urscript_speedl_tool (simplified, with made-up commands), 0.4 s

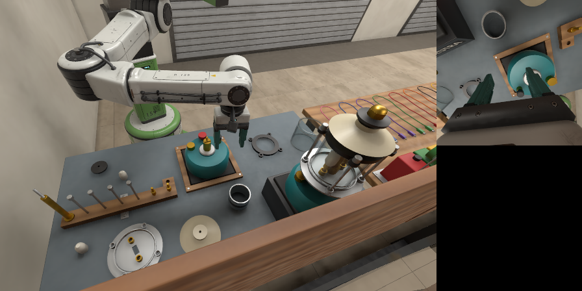R 53 471 433, 1 100 -8, -99 0 -14, 69. Base. Camera 637, 3 75 67, 100 -4 0

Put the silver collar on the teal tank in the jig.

speedl(in_tool([0.208, -0.043, 0.137, 0.01, -0.16, 0.00]), a=5)
rq_move(18)
set_base([0.000, 0.000, 0.000])
